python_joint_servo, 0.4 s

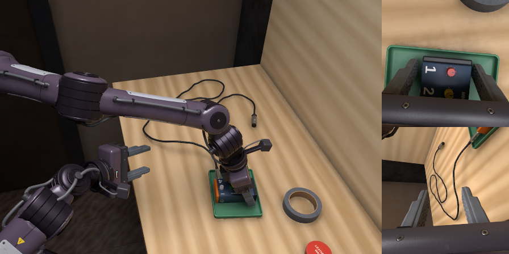R joints 51 7 -60 97 -36 -29 -48, 481 260 171, 34 86 -37, 15 -44 -88, 45. L joints 97 -6 124 48 45 17 61, 726 391 25, 36 17 -92, 43 -90 0, 76. Torso joints 660. Camera 781 -272 849, -24 69 -68, 93 36 4
right.servo_j([0.883, 0.116, -1.051, 1.694, -0.630, -0.507, -0.838])
right.gripper.move(0.045)
left.servo_j([1.690, -0.098, 2.168, 0.833, 0.787, 0.301, 1.072])
left.gripper.move(0.076)
torso.move(0.660)

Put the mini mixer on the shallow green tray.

right.servo_j([0.883, 0.117, -1.050, 1.696, -0.630, -0.508, -0.838])
left.servo_j([1.789, -0.156, 2.133, 0.948, 0.851, 0.300, 1.056])
